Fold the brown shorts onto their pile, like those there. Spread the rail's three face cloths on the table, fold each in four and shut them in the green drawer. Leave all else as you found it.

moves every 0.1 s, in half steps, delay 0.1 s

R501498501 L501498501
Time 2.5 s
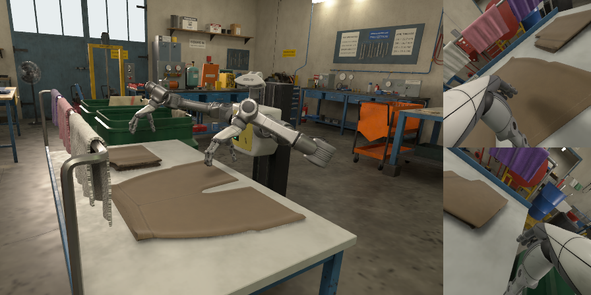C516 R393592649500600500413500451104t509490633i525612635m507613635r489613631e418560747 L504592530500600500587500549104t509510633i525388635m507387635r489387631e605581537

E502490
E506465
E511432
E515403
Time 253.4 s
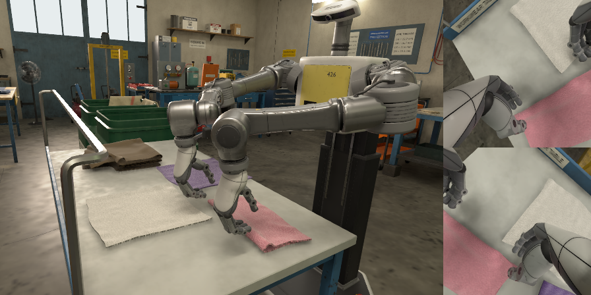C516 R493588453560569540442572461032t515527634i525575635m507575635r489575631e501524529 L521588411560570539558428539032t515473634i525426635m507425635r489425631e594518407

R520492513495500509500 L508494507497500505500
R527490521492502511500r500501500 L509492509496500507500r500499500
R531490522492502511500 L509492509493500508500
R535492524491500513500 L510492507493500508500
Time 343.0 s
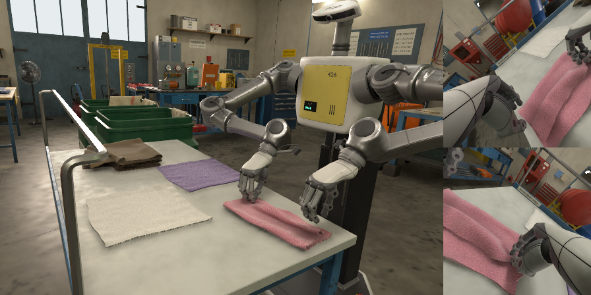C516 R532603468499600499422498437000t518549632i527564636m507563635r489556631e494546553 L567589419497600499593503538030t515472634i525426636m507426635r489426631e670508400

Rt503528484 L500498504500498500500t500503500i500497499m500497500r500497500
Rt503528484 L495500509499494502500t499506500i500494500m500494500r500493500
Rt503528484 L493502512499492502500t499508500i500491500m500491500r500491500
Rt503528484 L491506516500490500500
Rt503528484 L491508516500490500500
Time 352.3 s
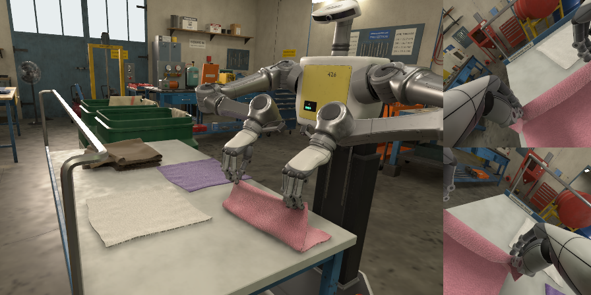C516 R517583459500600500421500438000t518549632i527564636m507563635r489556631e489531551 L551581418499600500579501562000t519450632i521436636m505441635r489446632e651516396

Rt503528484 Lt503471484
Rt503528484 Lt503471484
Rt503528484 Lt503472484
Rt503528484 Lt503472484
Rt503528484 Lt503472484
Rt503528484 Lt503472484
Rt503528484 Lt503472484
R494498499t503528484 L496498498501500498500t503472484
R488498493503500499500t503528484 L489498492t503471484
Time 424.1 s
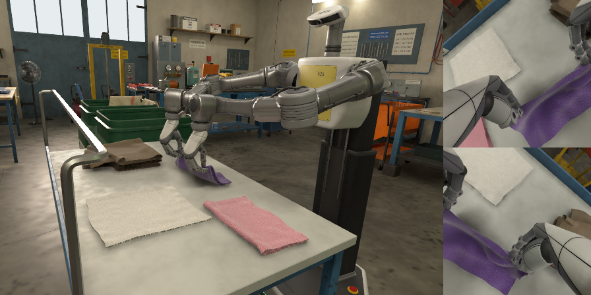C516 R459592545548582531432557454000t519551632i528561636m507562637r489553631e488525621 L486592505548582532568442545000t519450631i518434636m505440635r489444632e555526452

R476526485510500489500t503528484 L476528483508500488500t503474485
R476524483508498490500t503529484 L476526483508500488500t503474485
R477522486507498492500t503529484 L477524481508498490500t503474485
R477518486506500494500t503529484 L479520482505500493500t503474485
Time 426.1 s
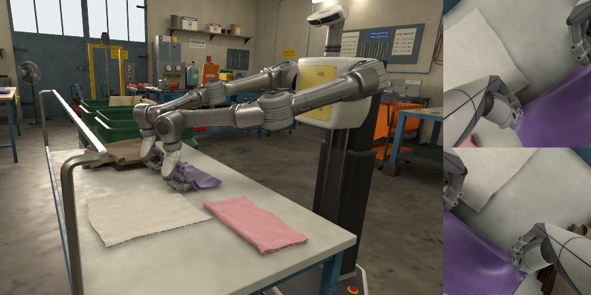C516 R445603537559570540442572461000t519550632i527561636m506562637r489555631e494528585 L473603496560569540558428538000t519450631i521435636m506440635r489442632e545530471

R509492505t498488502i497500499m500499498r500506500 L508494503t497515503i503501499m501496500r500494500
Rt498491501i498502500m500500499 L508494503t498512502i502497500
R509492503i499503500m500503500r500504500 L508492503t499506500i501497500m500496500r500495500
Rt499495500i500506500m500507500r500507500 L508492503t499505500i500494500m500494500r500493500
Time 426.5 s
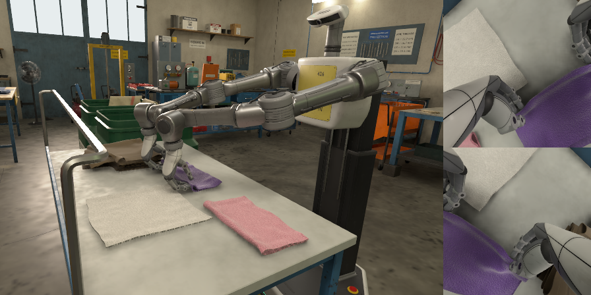C516 R446602538559570540442572461009t516536634i524562635m506562635r489562631e493528588 L474602497560569540558428539016t516467634i526435635m507435635r489435631e546530470

R509492505t499494500i501509501m500510501r500509500 L508494503t499506500i499491501m500491501r500491500
Rt499491500i501511501m500511501r500511500 L508494503r500493500
R502494501m500507500 L502494501
R496492494i500504500 L493492495m500498500r500498500
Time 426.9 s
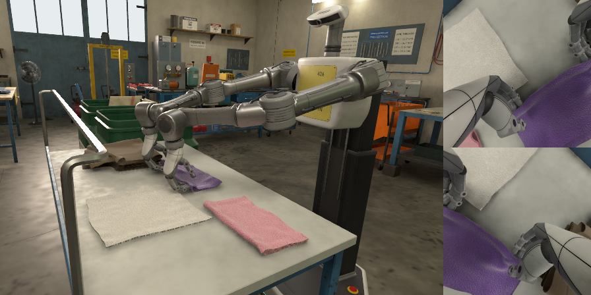C516 R446601538559570540442572461027t515529634i525572636m506573636r489573631e492528590 L474601497560569540558428539030t515472634i525426636m507426636r489426632e546530468

R491490490 L488492492
R489488490 L487488489
R496488494 L493488491
R503490499
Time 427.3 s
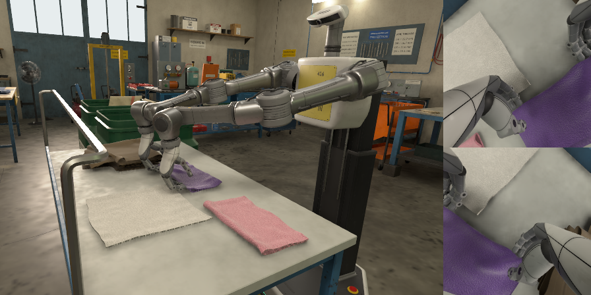C516 R443599536560570540442572461031t515527634i525575636m506574635r489575631e496526579 L471600495560569540558428538031t515473634i525426636m507425636r489425632e544528473

hold
L504498501
hold
hold
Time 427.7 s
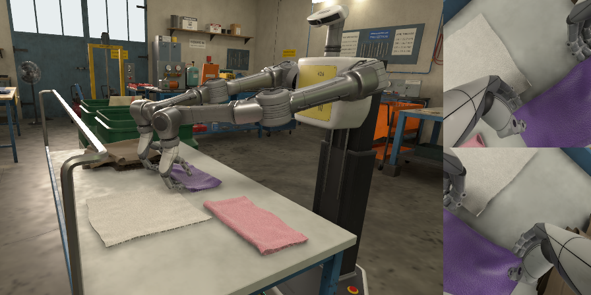C516 R443599536560570540442572461031t515527634i525575636m506574635r489575631e496526578 L471600495560569540558428538031t515473634i525426636m507425636r489425632e544528473

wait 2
L506496502
hold
L506496502
hold
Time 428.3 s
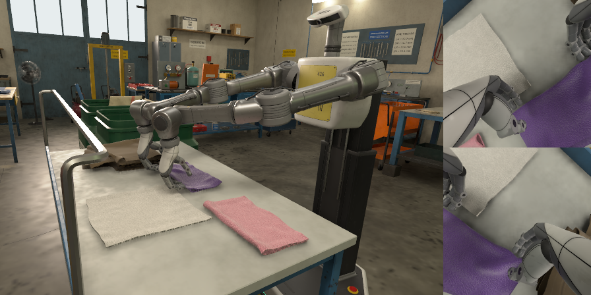C516 R443599536560570540442572461031t515527634i525575636m506574635r489575631e496526578 L471599495560569540558428538031t515473634i525426636m507425636r489425632e544528473

hold
R509494503t500501500i500499499r500499500 L506494500
R511480506497500503500t500498500i500502500m500502500r500502500 L506480500499500504500
R514464509495500509500e467482577 L509462499495500509500e508480465
R514454513494500511500m500502500 L511448498492500510500
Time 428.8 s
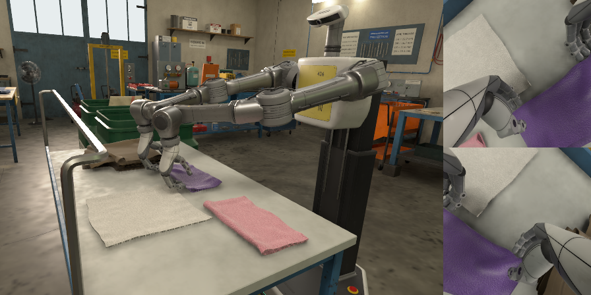C516 R443597536558571539441570460032t515526634i525575636m506575635r489576631e492525588 L471597495559571539559429539031t515473634i525426636m507425636r489425632e545526468

R514450513492500510500i500501500 L514444496494500513500
R515452512490502509500 L515448493494500513500
R514456513490502511500 L514452490494500511500
R516466516492500512500 L517462489495500509500
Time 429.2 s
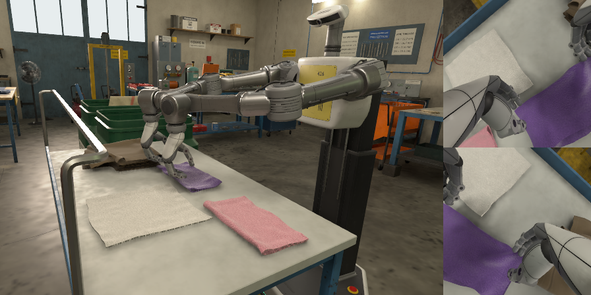C516 R445588538552578535435563457035t514525634i525577636m506577635r489577631e488520605 L473587494552578535565438543031t515473634i525426636m507425636r489425632e550521457

R516474520492502512500 L517472487492500510500
R521480524489502513500 L522482484492498510500
R522480529488500515500 L526486479495498509500
R525482536488500515500 L535488474495498509500
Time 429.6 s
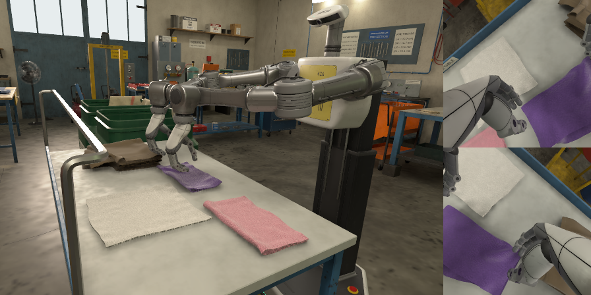C516 R448583542543585529429552453035t514525634i525577636m506577635r489577631e487518620 L477582490546584531569445547031t515473634i525426636m507425636r489425632e555519449

R526484541488502517500 L539488467494498511500e537490454
R528484546488502517500e513494585 L544490460494498511500
R532484554487500519500 L547490455493498508500
R535486559487500519500 L553490451493496508500
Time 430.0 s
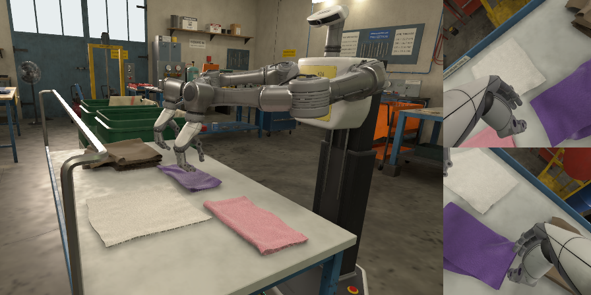C516 R453580551532592521423538450035t514525634i525577636m506577635r489577631e490517640 L484580483538588527573453550031t515473634i525426636m507425636r489425632e565517438

R535488563487502519500 L559492446493496508500
R538490566487502519500 L563492441495496509500
R540492569486500521500 L567494436495494509500
R541492569486500521500 L570494433493494508500
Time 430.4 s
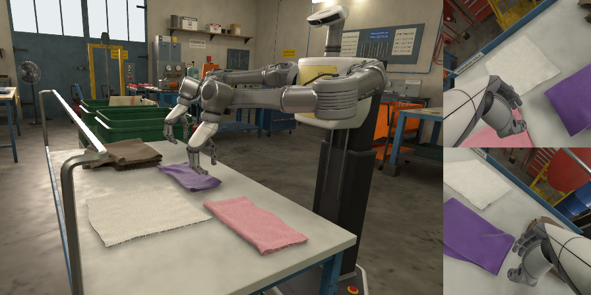C516 R460578564517598511418520447035t514525634i525577636m506577635r489577631e498516661 L496578471531592524574461555031t515473634i525426636m507425636r489425632e580516427

R541494569485502520500 L572494432494494506500
R541498569485502520500 L572494432494494506500e581486461
R541500569486502523500 L573496430495492507500e582480465
R544502568486500523500 L570498431496492505500
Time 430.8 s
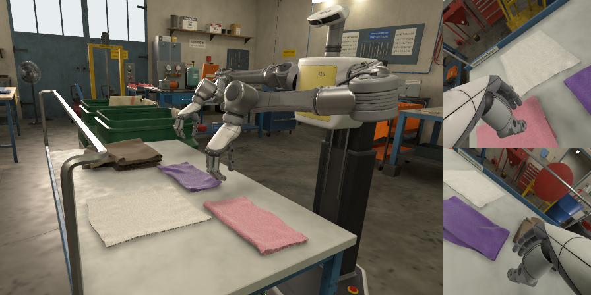C516 R467577577501600500415501447035t514525634i525577636m506577635r489577631e511515680 L510578457524595520573468560031t515473634i525426636m507425636r489425632e599512418

R545506566486502523500 L570498433496494505500
R546512569486502523500 L567498436495494502500
R548518570486502523500 L564500438495494502500
R549526572486502523500e578480557 L561500441497494503500e541492491
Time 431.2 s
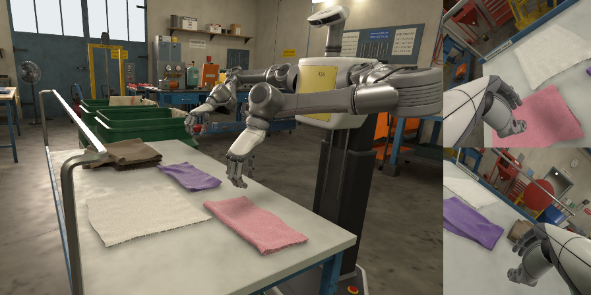C516 R475578589486599491416483448035t514525634i525577636m506577635r489577631e524513692 L523577445521596519572472564031t515473634i525426636m507425636r489425632e612510414

R551530573486502523500 L563500441497492503500e570476493
R550536570486502523500 L563500441497492503500
R549540566486502521500 L562498443497492503500
R544542562489502519500 L559498446497492503500
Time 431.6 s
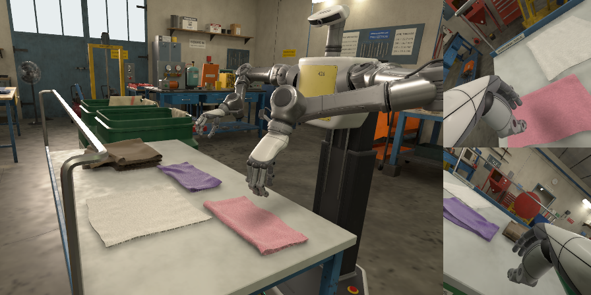C516 R486584604467592480421462453035t514525634i525577636m506577635r489577631e543509704 L537578431517597517568476569031t515473634i525426636m507425636r489425632e632503412

R540544556489502519500 L557500446497492503500
R534544548490502518500 L555502445497492503500
R530546542490502516500e530532511 L555500445497492501500
R522544533490502516500 L556500448497494501500
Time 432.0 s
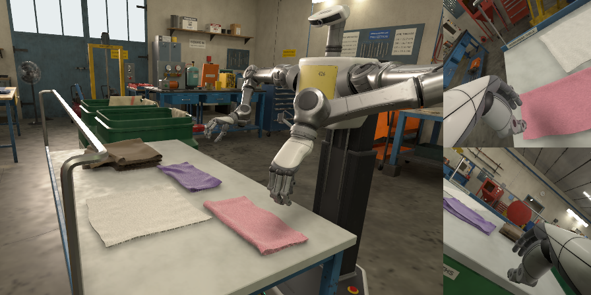C516 R494592615455585473427448457035t514525634i525577636m506577635r489577631e552513708 L548578419514598516565479573031t515473634i525426636m507425636r489425632e645497414

R519544524493500514500 L553500451497494501500
R520548522494500513500 L551502452497492501500
R519548519494500511500 L550502454497492501500
R517552519494500511500 L549502456497492501500
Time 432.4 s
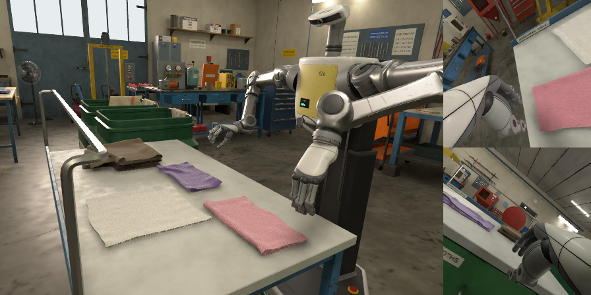C516 R497601619446578469432438461035t514525634i525577636m506577635r489577631e557523709 L559578408512598515561481577031t515473634i525426636m507425636r489425632e654492416

R514552515494500511500 L547500457499492502500
R512554513495500509500 L544502458499492502500
R511552510495500507500 L541502461499494502500
R510552508495500507500 L540502465498494499500
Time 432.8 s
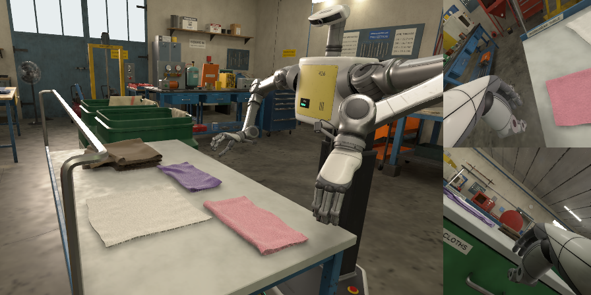C516 R500612622441573466437431463035t514525634i525577636m506577635r489577631e562534708 L568579399510598515557482580031t515473634i525426636m507425636r489425632e660487419

R508550507495500507500 L537500466498494499500
R506548506496500505500 L535502468500494500500
R504546506497500503500 L531502471499494502500
R505542504499500504500 L529500472
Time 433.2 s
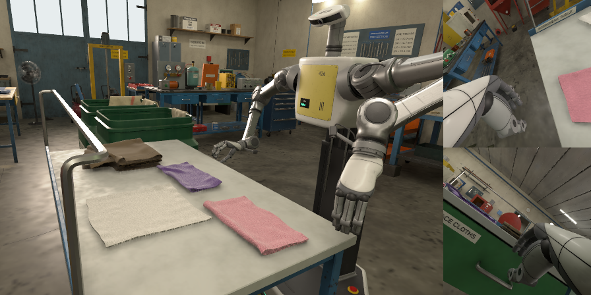C516 R501622623437569463441427465035t514525634i525577636m506577635r489577631e564544705 L575580392510598515554482582031t515473634i525426636m507425636r489425632e663484421

R503536503499500504500 L528500476498496499500
R502522501 L518500485
R502508501 L508500496500498500500
hold
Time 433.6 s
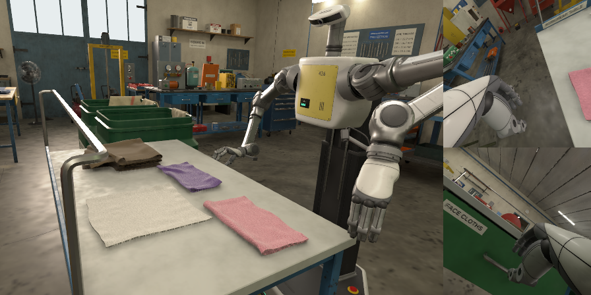C516 R501629623436567462443426466035t514525634i525577636m506577635r489577631e564549703 L579580388509598515552483584031t515473634i525426636m507425636r489425632e664483421

hold
hold
hold
R499500502 L499498502
R499500504 L497498503
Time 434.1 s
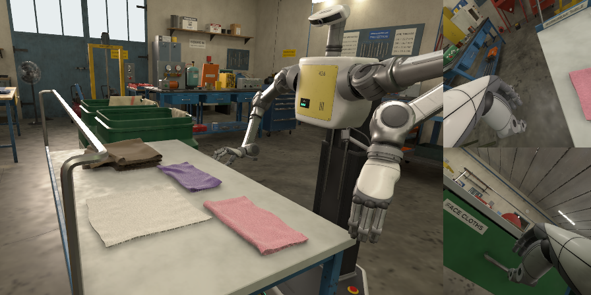C516 R502629623436567462442426466035t514525634i525577636m506577635r489577631e564549703 L579580388509598515552483584031t515473634i525426636m507425636r489425632e664483421

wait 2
L502498501
hold
E491503
E467510
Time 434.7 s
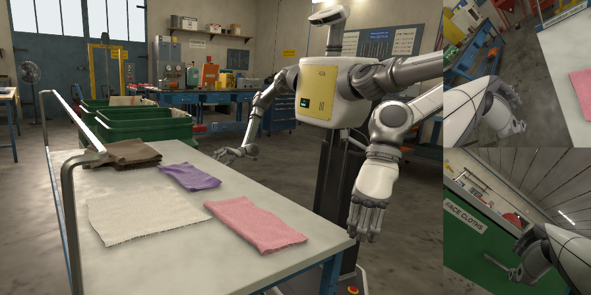C516 R501629624436567462442426466035t514525634i525577636m506577635r489577631e564548703 L579580388509598515552483584031t515473634i525426636m507425636r489425632e664483421

E437520
E414527
E412528
E432522
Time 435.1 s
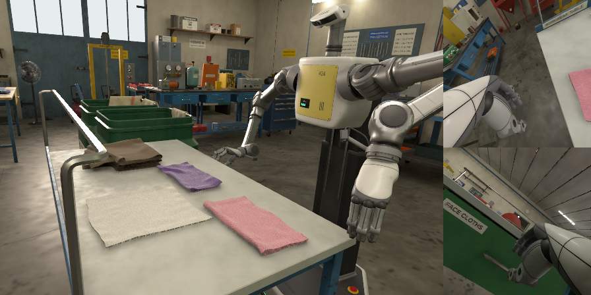C516 R501629624436567462442426466035t514525634i525577636m506577635r489577631e564548703 L579580388509598515552483584031t515473634i525426636m507425636r489425632e664483421

hold
hold
hold
hold
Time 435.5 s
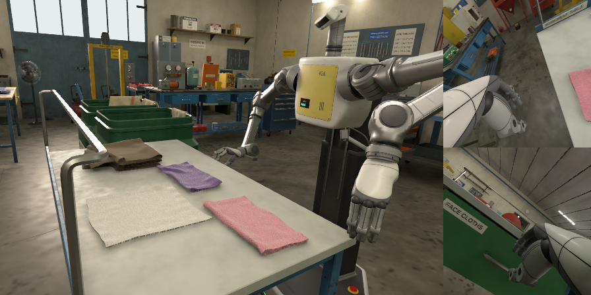C516 R501629624436567462442426466035t514525634i525577636m506577635r489577631e564548703 L579580388509598515552483584031t515473634i525426636m507425636r489425632e664483421

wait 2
Rt500501500i500498500
R498502498498502502500t501504500i500495500m500496500r500497500
R496506496498502504500t501505500i500495500m500495500r500496500
R493508495498500504500r500496500
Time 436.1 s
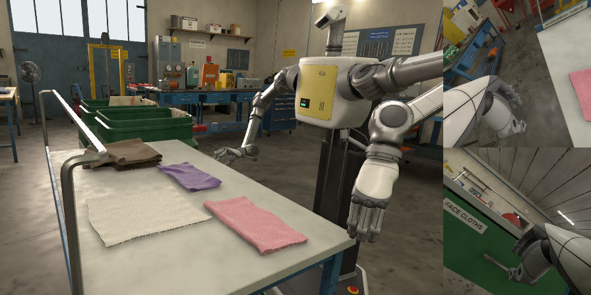C516 R501630623435566462443425467029t515528634i525573636m506574635r489575631e565550702 L579580388509598515552483584031t515473634i525426636m507425636r489425632e664483421

R493510495496500504500t500504499i500497499m500499500r500497500
R491512491497502506500t501509498i499494498m500499499
R489514489497502506500t500500501i500499500m500499500
R487514491t500498501i500502501
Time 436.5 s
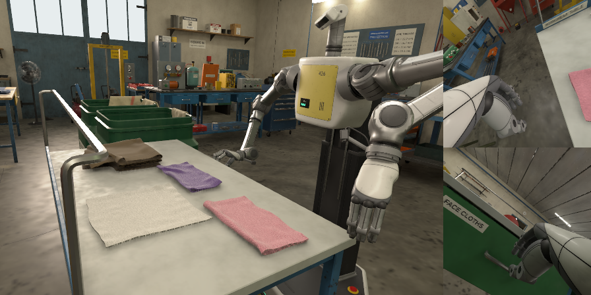C516 R498632621432562461446422469019t516535633i524568634m506572635r489572631e564555700 L579580388509598515552483584031t515473634i525426636m507425636r489425632e664483421

R487516489496500504500
R485516489497502506500
R485516489499502506500
R485514489498502504500
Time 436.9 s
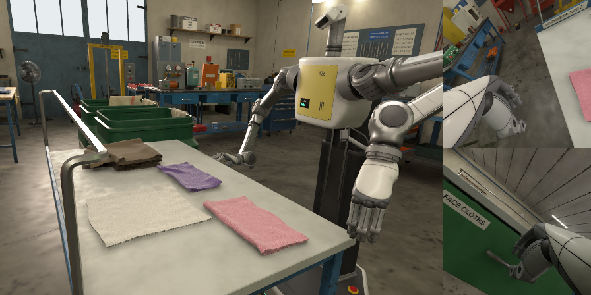C516 R495635619429559461449419471024t515530634i525571636m506571635r489572631e563560696 L579580388509598515552483584031t515473634i525426636m507425636r489425632e664483421

R485514489498500504500
R485516491498500502500
R485514491
R487510491
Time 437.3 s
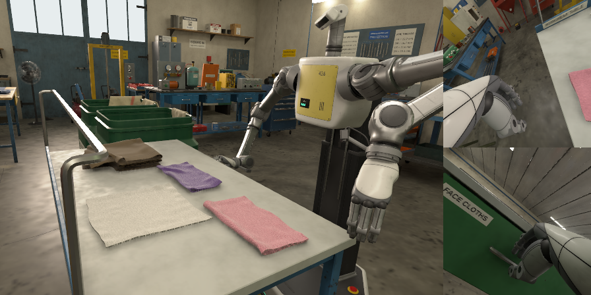C516 R491639617428557460450418472024t515530634i525571636m506571635r489572631e562565692 L579580388509598515552483584031t515473634i525426636m507425636r489425632e664483421

R489510493
R489508495
R492506497
hold
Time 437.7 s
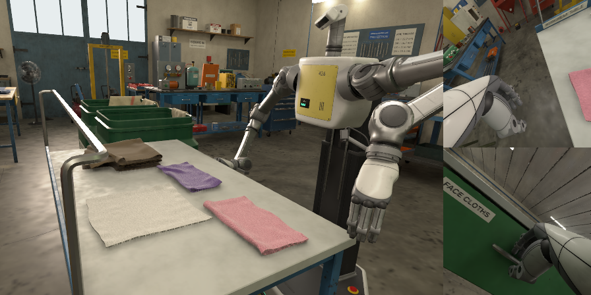C516 R489641615428557460450418472024t515530634i525571636m506571635r489572631e560567691 L579580388509598515552483584031t515473634i525426636m507425636r489425632e664483421

R500500500
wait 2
Rt501504500i500496500m500497500r500497500
Rt500505499i500497499m500499500r500496500
Rt501513497i499492498m500497499
Rt500501500i500498500m500498500r500499500
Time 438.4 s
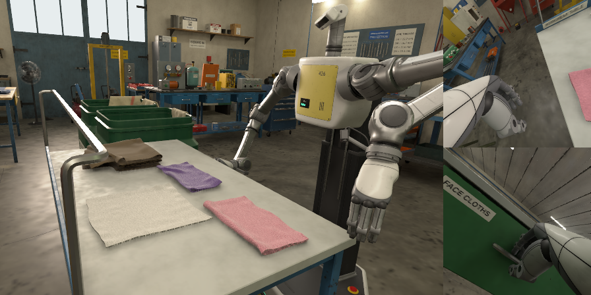C516 R489641615428557460450418472018t516534634i525568635m506569635r489569631e560567690 L579580388509598515552483584031t515473634i525426636m507425636r489425632e664483421

Rt500501501i500497501m500496501r500497500
Rt499495501i501498501r500496500
Rt500499500i500499500m500498500
Rt501508498i500495499m500498499
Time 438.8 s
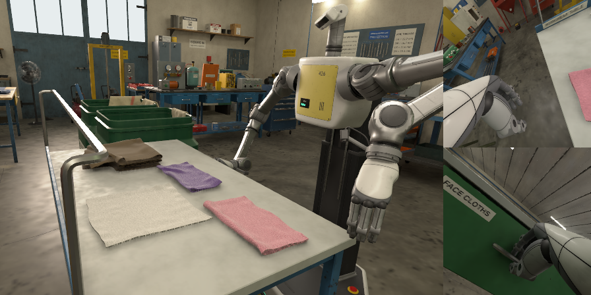C516 R489641615428557460450418472013t516536634i525565636m506566636r489566631e560567690 L579580388509598515552483584031t515473634i525426636m507425636r489425632e664483421

Rt500502500i500498500m500498500
Rt500503500i500495500m500495500r500497500
Rt499497500i500499500r500496500
Ri500501500m500494500
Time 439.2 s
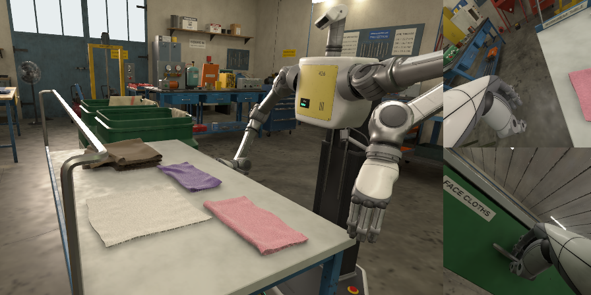C516 R489641615428557460450418472008t516537634i525561636m506562636r489563631e560567690 L579580388509598515552483584031t515473634i525426636m507425636r489425632e664483421

Rt501508498i499495498m500498499r500499500
Rt502523492i498487495m500494496r500497499
Rt504534485i497480491m500491494r500495498
Rt504534484i496480491m499489494r500494498
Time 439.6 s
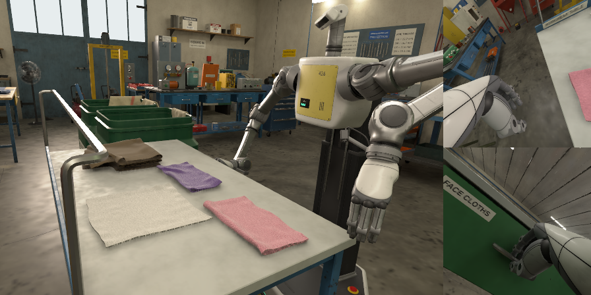C516 R489641615428557460450418472004t517540633i526559635m507561635r489562631e560567690 L579580388509598515552483584031t515473634i525426636m507425636r489425632e664483421

Rt504533484
Rt504533484i491483492r500494498
Rt504533484m500493497r500494498
Rt504532484
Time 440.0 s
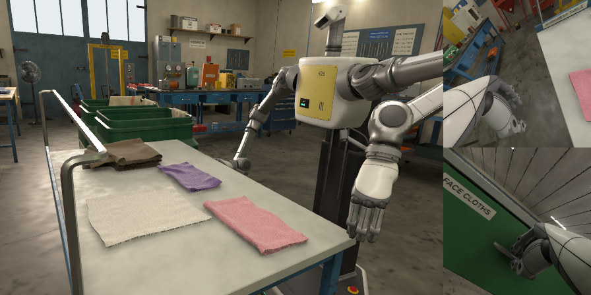C516 R489641615428558460450418472000t517542633i528555634m506558634r489561631e560567690 L579580388509598515552483584031t515473634i525426636m507425636r489425632e664483421

Rt504532484
Rt504532484m500494497r500493497
Rt503531484i494484492
Rt503531484
Rt503531484
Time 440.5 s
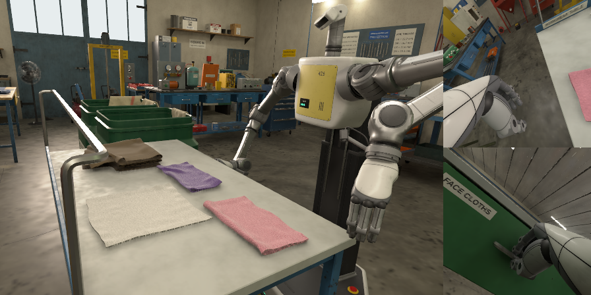C516 R489642615429558460450418472000t517543632i519555633m506556634r489560631e560567690 L579580388509598515552483584031t515473634i525426636m507425636r489425632e664483421

Rt503531485i502485493m500496498
Rt503531485m500495497
R504490504t504531484i503485493r500497499
R509490505t504531484
R513490509t504531484
R515490511t504531484r500496499
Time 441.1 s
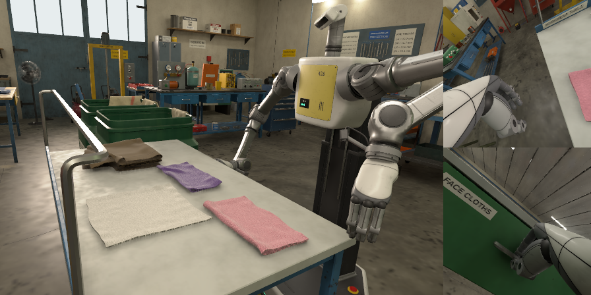C516 R489642615429558460450418472000t517543633i518554633m506556633r489560631e561567690 L579580388509598515552483584031t515473634i525426636m507425636r489425632e664483421

R517490512t504531484
R522490514t504531484
R524490516t504531484r500495498
R526490517t504531484
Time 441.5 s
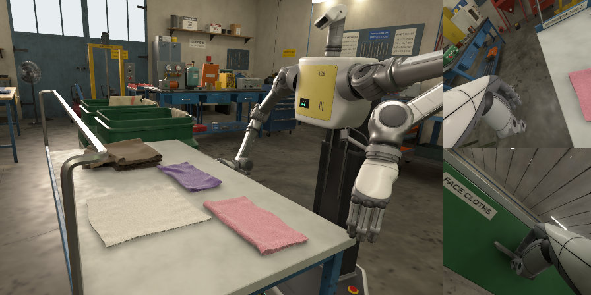C516 R493642617429558460450418472000t517543632i519554633m506556633r489560631e563566692 L579580388509598515552483584031t515473634i525426636m507425636r489425632e664483421

R522490516t504531484
Rt504531484
R504490504498502502500t504531484
Rt504531484
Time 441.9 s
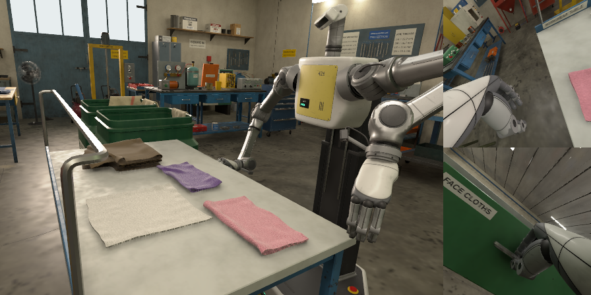C516 R496642620429558460450418472000t517543633i519554633m506556633r489559631e564565693 L579580388509598515552483584031t515473634i525426636m507425636r489425632e664483421

Rt504531484
R504490504t504531484
R509490507t504531484
R515490511t504531484
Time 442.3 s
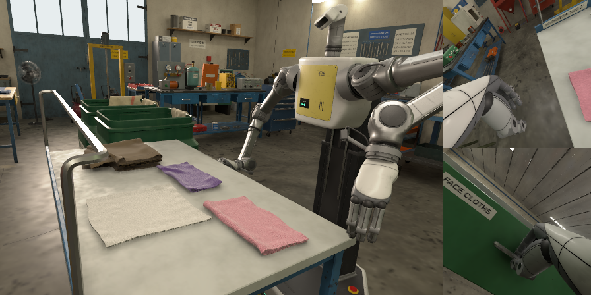C516 R496642620428557460450418472000t517543633i519554633m506556633r489559631e564565693 L579580388509598515552483584031t515473634i525426636m507425636r489425632e664483421

R520490514t504531484
R524490516t504531484
R526490517t504531484
R528492519t504531484
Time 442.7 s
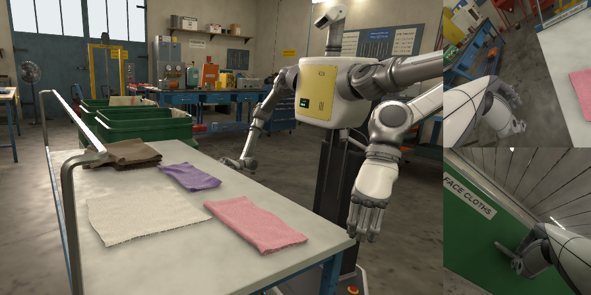C516 R500642622428557460450418472000t517543633i519554633m506556633r489559631e566564694 L579580388509598515552483584031t515473634i525426636m507425636r489425632e664483421

R530492521t504531484
R533492523t504531484
R535490525t504531484
R537492524t504531484
